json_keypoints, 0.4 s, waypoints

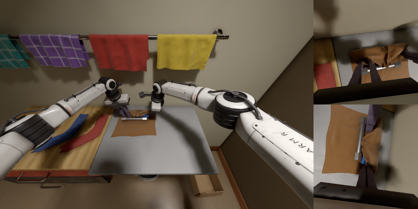R 630 37 782, 19 21 -96, 98 0 19, 2. L 620 203 783, 10 -14 -99, 0 -99 14, 23. Base. Head 0 42. Camera 154 0 1300, 74 0 -67, 0 -100 0
{"right": {"points": [607.7, 11.6, 897.2, 619.7, 37.3, 780.1, 641.2, 37.3, 784.4]}, "left": {"points": [608.3, 219.9, 901.3, 620.4, 181.9, 786.1, 620.5, 224.5, 780.1]}, "base": [0.0, 0.0, 0.000], "head": [0.002, 0.733]}

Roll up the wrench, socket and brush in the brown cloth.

{"right": {"points": [609.2, 10.8, 896.7, 621.2, 36.6, 779.6, 640.8, 36.8, 783.4]}, "left": {"points": [608.2, 218.3, 897.5, 620.5, 184.9, 781.4, 620.5, 221.6, 776.7]}, "head": [-0.009, 0.730]}
